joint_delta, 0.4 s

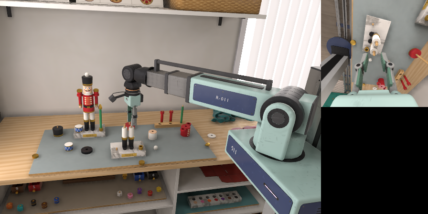R joints 51 88 80 78 0 -88 114, 440 -480 180, 0 -1 -100, 26 -97 1, 34. Torso joints 698. Base. Camera 585 594 705, -23 -89 -38, -97 23 6

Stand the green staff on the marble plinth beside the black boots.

R581526500500500474419492
